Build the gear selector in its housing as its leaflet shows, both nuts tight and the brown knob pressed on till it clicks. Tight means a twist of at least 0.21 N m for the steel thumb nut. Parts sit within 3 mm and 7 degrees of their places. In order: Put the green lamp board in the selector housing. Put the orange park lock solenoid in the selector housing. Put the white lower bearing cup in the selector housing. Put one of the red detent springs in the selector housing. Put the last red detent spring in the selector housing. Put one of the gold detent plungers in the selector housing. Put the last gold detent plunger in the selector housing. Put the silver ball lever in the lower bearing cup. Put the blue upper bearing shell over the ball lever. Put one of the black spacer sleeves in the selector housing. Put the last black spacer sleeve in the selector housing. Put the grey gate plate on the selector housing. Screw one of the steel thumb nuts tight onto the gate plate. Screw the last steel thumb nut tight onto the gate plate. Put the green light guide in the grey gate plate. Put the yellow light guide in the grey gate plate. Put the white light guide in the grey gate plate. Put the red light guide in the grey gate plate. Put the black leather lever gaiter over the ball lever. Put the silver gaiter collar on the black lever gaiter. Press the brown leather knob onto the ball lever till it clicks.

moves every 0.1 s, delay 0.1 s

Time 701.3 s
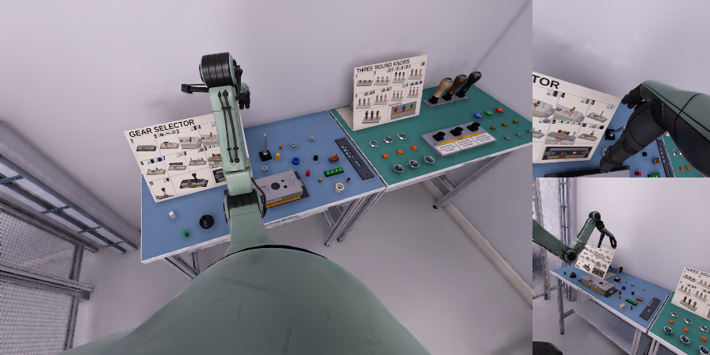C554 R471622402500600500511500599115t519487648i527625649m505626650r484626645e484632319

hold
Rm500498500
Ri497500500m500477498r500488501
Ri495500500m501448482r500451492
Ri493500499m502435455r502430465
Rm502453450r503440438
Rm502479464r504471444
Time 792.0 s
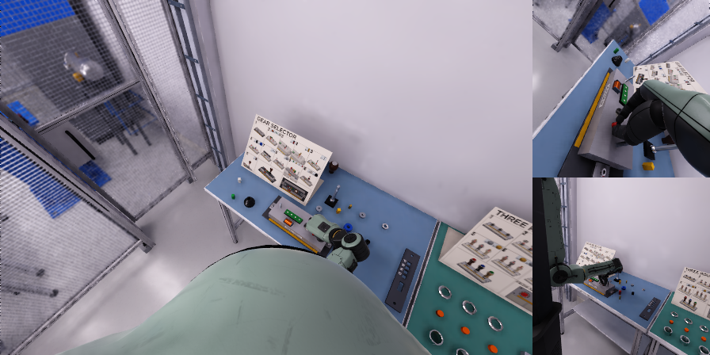C554 R551724339512596524431490572000t520543648i522569650m508554576r486552567e505665250

hold
Rt500499500
Rt500499500i500500499
Rt500497500i499502500
Rt500493500i499507500m500500502r500499502
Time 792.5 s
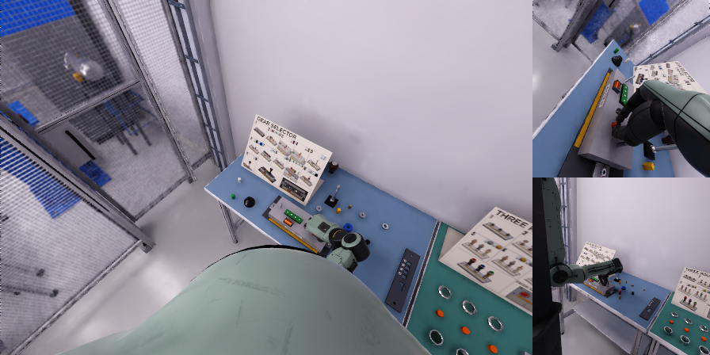C554 R551724339512596524431490572001t520542648i522571650m508554576r486552567e505665250

Rt500490500i499509500m500499506r500497507
Rt500490500i499506500m500499505r500497509
Rt500492500m500499508r500497508
Rt500495501m500501505r500499506
Ri500499500m500501505
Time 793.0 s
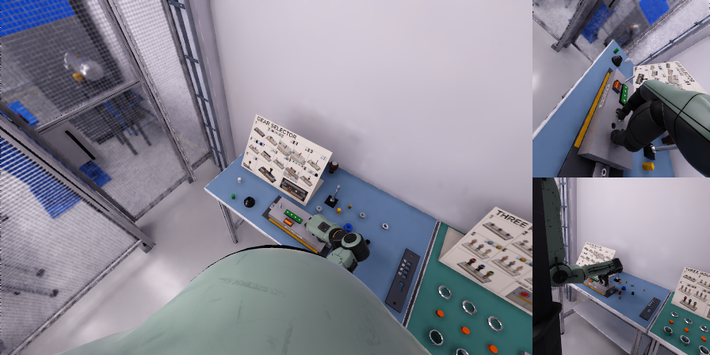C554 R551724339512596524431490572015t519532648i520579650m508552582r487549576e505665250

Rm500500503
R500500500t500499501m500500503r500500501
R500494500t501499501
R500486500t501500500m500500502
R503475499500503500500t500503500
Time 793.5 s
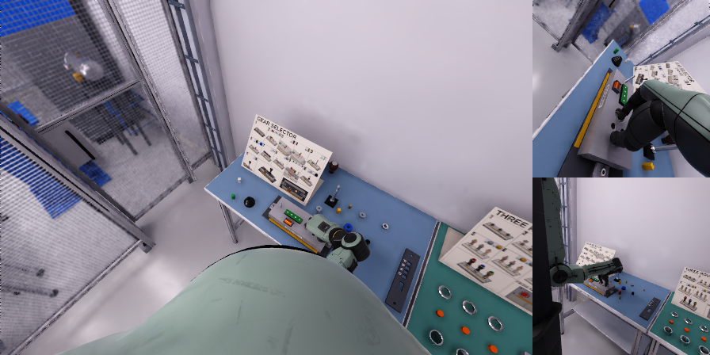C554 R551723339512596524431491572016t519530649i520578650m508553588r487548579e505665249

R508466500500508500500
R518469506500515500500t500503500
R529479514500521500500
R538488522500524500500
R542494528501524500500
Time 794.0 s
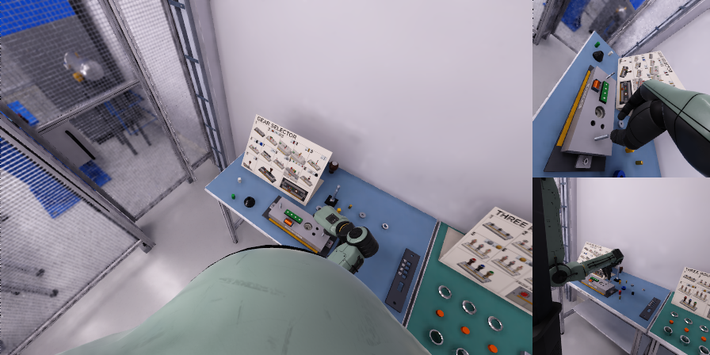C554 R559709342517596521448491585013t520534649i520578650m508552589r487548579e505665250

R543499533501523500500
R542501534500522499500
R541503535500521499500
R540506536501520499500
R539511537501518498500
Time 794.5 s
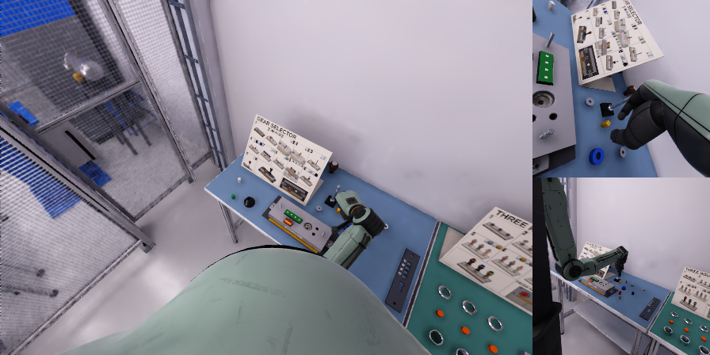C554 R582708358523597512489491599013t520534649i520578650m508552589r487548579e517663262

R536515536501516498500
R529521530501512499500
R520526522500508499500
R510526512500504498500
R503521504
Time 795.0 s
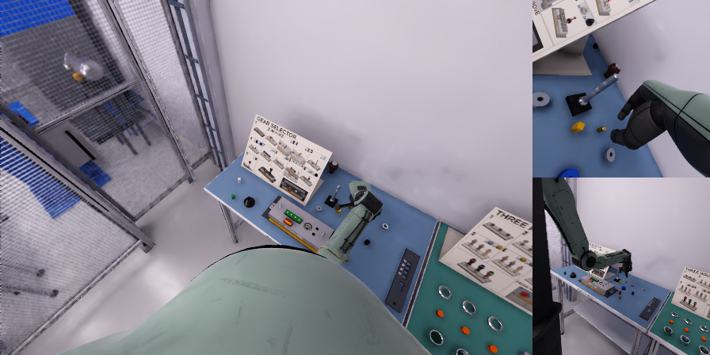C554 R599717374525597505514491599013t520534649i520578650m508552589r487548579e528656277

R499514500
R499507499
hold
R500501500
hold
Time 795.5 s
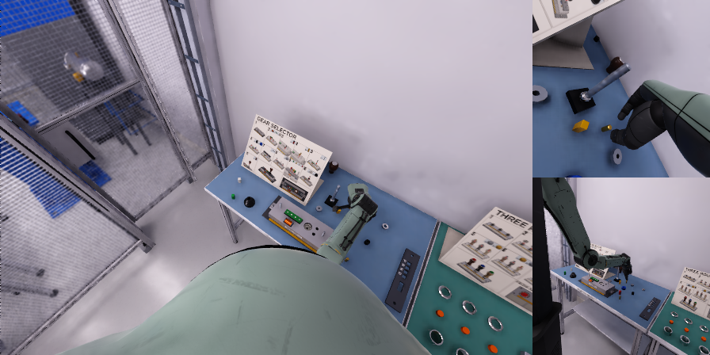C554 R601725376527596505516490598013t520534649i520578650m508552589r487548579e530655279

hold
hold
R501507501
R502513501
R502513501
R501511500
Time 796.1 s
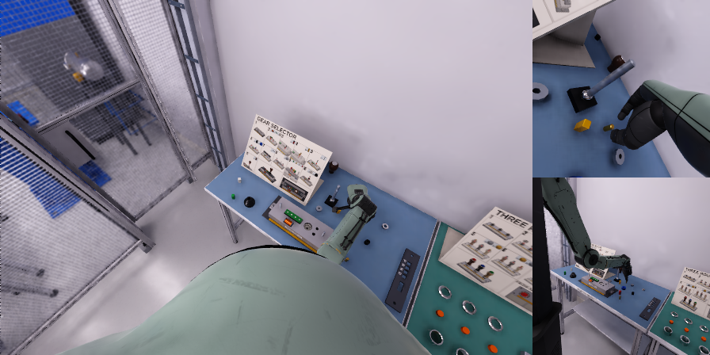C554 R601728376527596505516490598013t520534649i520578650m508552589r487548579e530654280

R500510500
R499508499
R499505500
hold
R500501500
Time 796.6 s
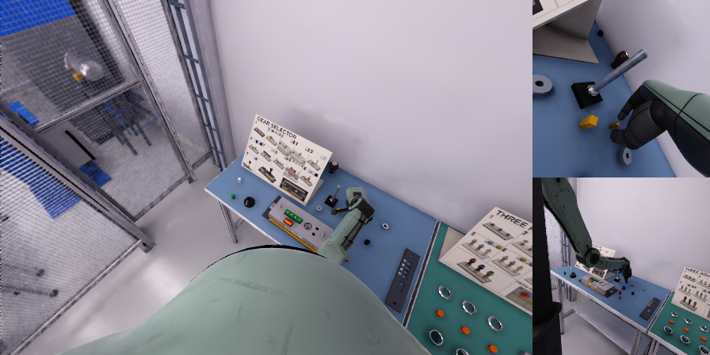C554 R601732376527596505516490598013t520534649i520578650m508552589r487548579e532654281

hold
hold
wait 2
Rt500504500i501496500
Rt500506500i501495500
Rt500506500i501495500
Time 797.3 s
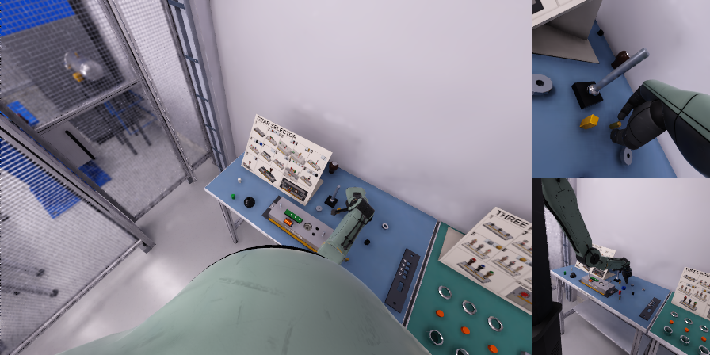C554 R601733376527596505516490598012t520535649i521578650m508552589r487548579e531654281

Rt500506500i500495500
Rt500506500i500495500
Rt499506500i500495500
Rt500501500i500498500
Rt501506498i501495498m500500499r500500499
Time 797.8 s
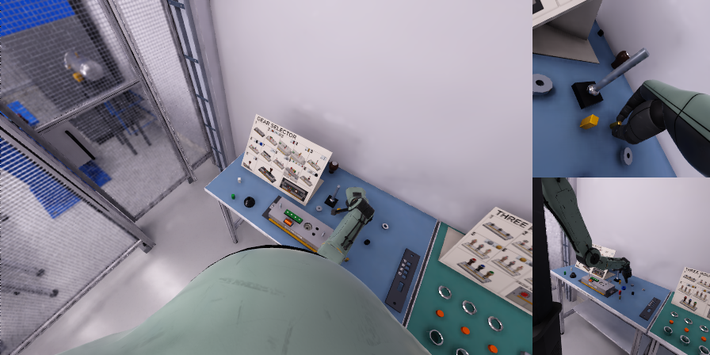C554 R601733376527596505516490598000t520543650i521571651m508552589r487548579e532654281

Rt502510496i502490496m500500496r500500497
Rt501514495i502487495r500500496
Ri502488496m500500496
Rm500500496r500500497
R500495500m500500496r500500497
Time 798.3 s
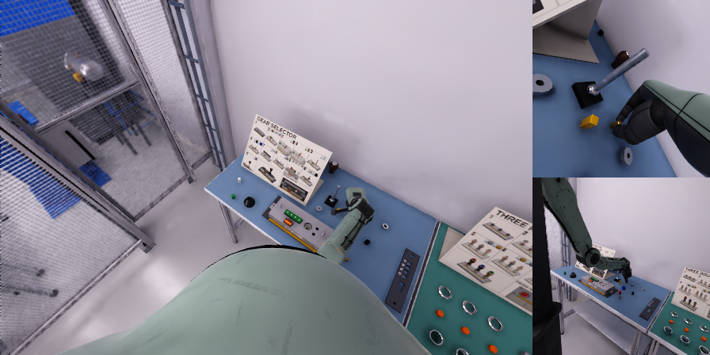C554 R601733376527596505516490598000t519544649i522569650m508553585r487548576e531654281

R500488500m500500496r500500497
R496481497500502500500t502513496m500500496r500501497
R488476492500506500500m500500496r500501497
R481475489500509500500
R473481484500513500500m500501497r500501497
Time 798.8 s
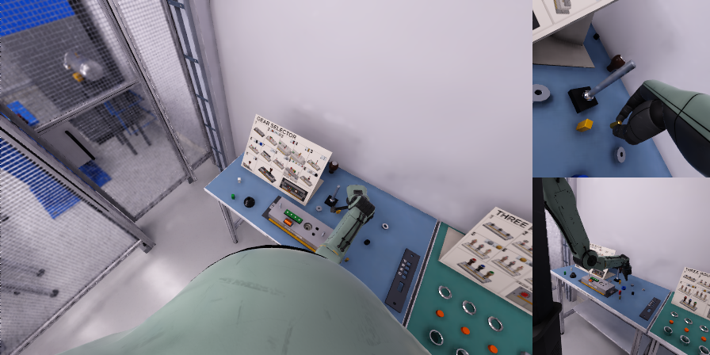C554 R599725375527596504520490597000t519544649i522569650m508553579r487549571e527656277

R467489479500517500500
R464493476500519500500
R463495475499520500500r500502499
R461497475499520500500
R459498474499521500500
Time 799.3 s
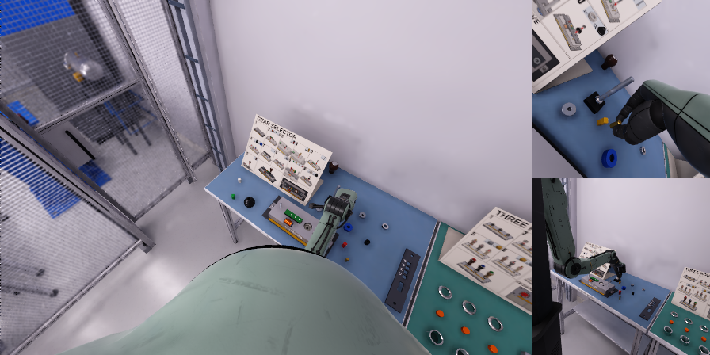C554 R581718363527596496549490586000t519544649i522569650m508554576r487550568e511663263

R458498473499522500500
R460499474499521500500
R464501476499519501500
R473506483499514501500
R484510490499509500500
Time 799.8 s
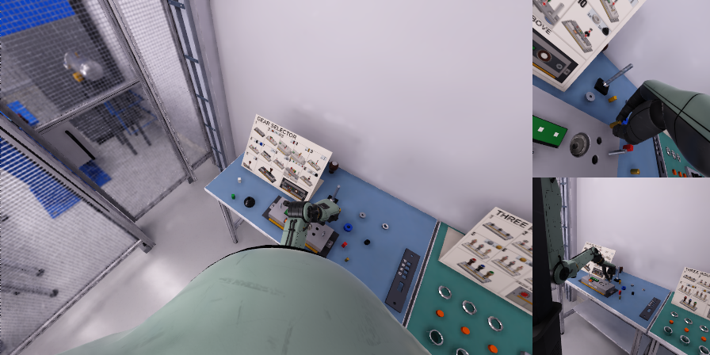C554 R560717348523596487578489561000t519544649i522569650m508554576r487552568e502665251

R493509496
R497505499
R499502500
hold
R500500500500500501500t503513496
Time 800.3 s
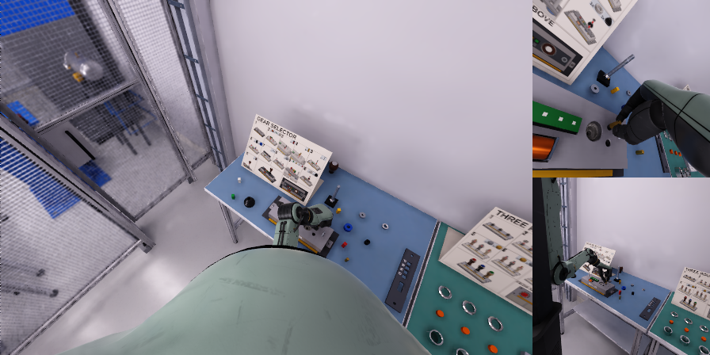C554 R555721345522596484583490555000t519544649i522569650m508554576r487552568e501665250

hold
hold
R500501500
R501502499499500499500
R501504499
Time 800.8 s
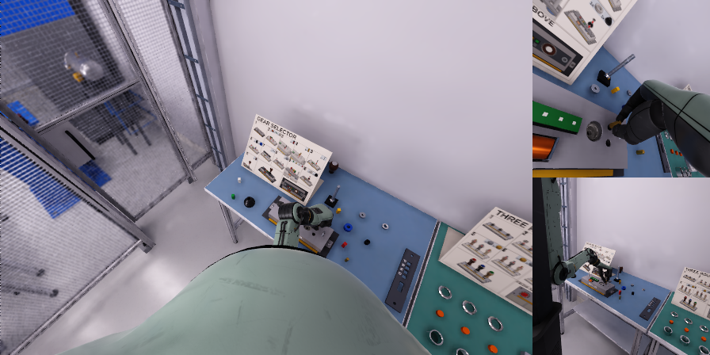C554 R555721345521596484583490555000t520544649i522569650m508554576r487552568e501665250

R500505499
R500504500
R500504500
R500505500
R500505500
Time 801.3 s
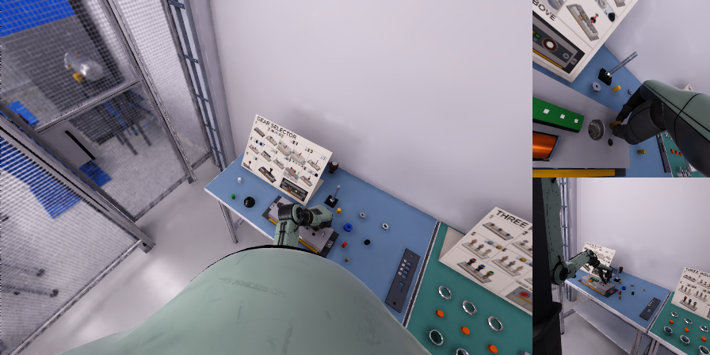C554 R555723345522596483583490555000t520544649i522569650m508554576r487552568e501665250

R500503500
hold
R500501500
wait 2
Rt502508498i501493498
Rt500501500i500499500
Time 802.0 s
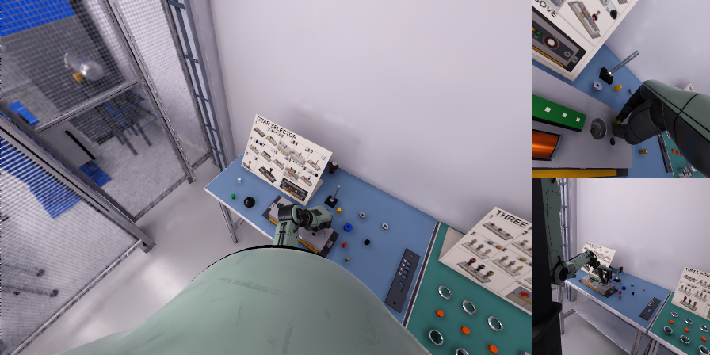C554 R555724345522596483583490555000t520544649i522569650m508554576r487552568e501665251

Rt500499500i500501500
hold
Rt500499500
Rt500498500i500500499
Rt500494500i499503499
